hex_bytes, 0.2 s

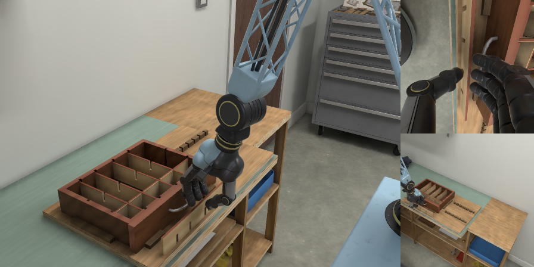R 19 610 847, -26 95 17, -80 -31 52, 13, tips 0 -20 176, 30 17 178, 0 17 178, -30 17 178. Base. Camera 700, 1 45 89, 100 -1 0

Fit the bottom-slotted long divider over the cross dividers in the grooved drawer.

8027E8826800800800E9E800800800800800800800800800800800800800800800
